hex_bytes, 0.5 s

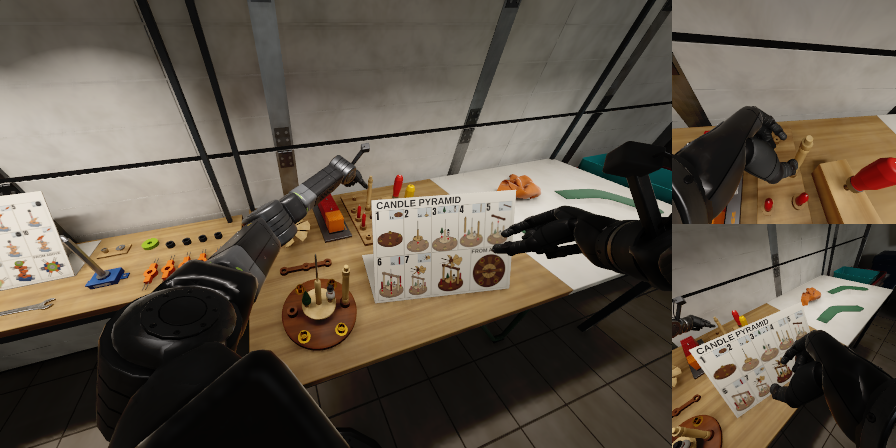R 289 269 278, -46 77 45, 70 0 71, 21, tips 15 21 124, 15 72 126, 6 44 75, -10 40 66, -21 39 59. L 102 450 797, 62 74 27, 41 0 -91, 21, tips 15 -21 124, 15 -72 125, 6 -43 74, -10 -40 66, -21 -39 59. Base. Head 44 39. Camera 602, -1 64 77, 100 1 0

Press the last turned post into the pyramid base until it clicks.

8017FB7FE800800800C598008008008008008008008008008008008008008008008068038108168157ECC74800800800800800800800800800800800800800800800800800800800800
